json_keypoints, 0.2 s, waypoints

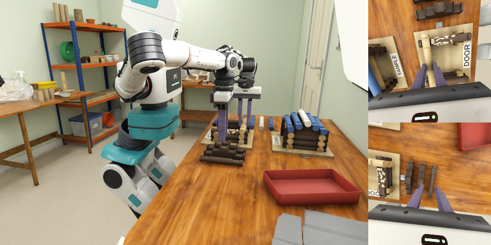R 391 -206 107, 0 1 -100, -3 -100 -1, 40. L 454 52 81, 0 0 -100, -100 3 0, 23. Base. Camera 489 -1011 404, -28 92 -29, 96 28 -2
{"right": {"points": [391.3, -207.3, 226.6, 392.1, -176.2, 106.9, 390.5, -236.4, 106.4]}, "left": {"points": [453.9, 52.6, 200.8, 432.8, 52.9, 80.7, 475.7, 51.6, 80.8]}, "base": [0.0, 0.0, 0.000]}

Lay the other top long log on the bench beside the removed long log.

{"right": {"points": [391.8, -207.3, 226.5, 392.5, -176.1, 106.8, 390.9, -236.4, 106.3]}, "left": {"points": [454.5, 52.7, 209.8, 435.8, 52.8, 89.8, 472.8, 51.7, 89.8]}}
